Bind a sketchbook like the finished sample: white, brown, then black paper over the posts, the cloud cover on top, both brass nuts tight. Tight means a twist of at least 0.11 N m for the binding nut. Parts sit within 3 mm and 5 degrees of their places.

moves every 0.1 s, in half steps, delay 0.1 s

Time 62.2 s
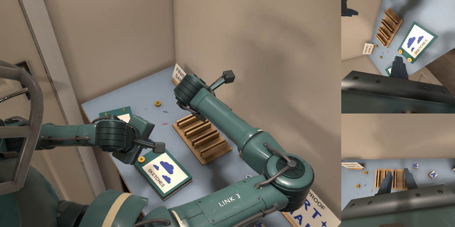C551 R523709423538583540571501430033e545659339 L476712398529582549453557433000e392693388

B516505572
B514504566
B512503557
B510503546
B507502533
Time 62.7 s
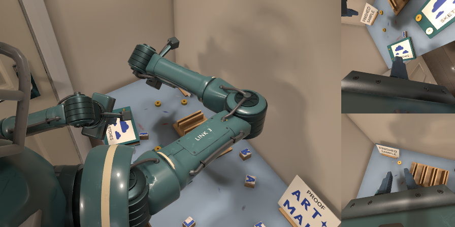C551 R488709453527583548587501450033e531659378 L449712417516582555472557423000e370693387

B504501519
hold
hold
hold
hold
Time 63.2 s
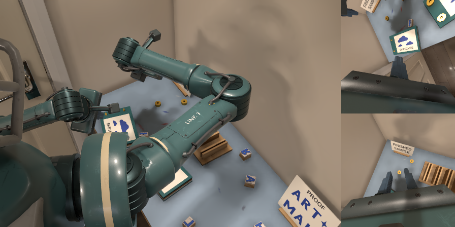C551 R478709459524583550590501456033e526659387 L442712421513582556477557421000e365693385

hold
R500510498492494501500
R498524496480488501500
R498538494470482504500
R495546492462476505500
